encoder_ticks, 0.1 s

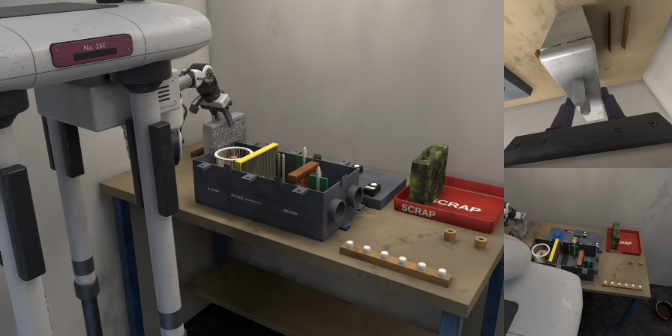R joints -64 88 82 55 -86 -65 6, 887 412 126, 50 4 -87, -8 100 0, 46. Torso joints 634. Base. Camera -447 -881 670, 70 61 -37, 65 -76 -2
1318,3044,2979,2674,1067,1303,2115,46,634,0,0,2048

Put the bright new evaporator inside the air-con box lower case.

1318,3066,2962,2673,1061,1277,2112,36,634,0,0,2048
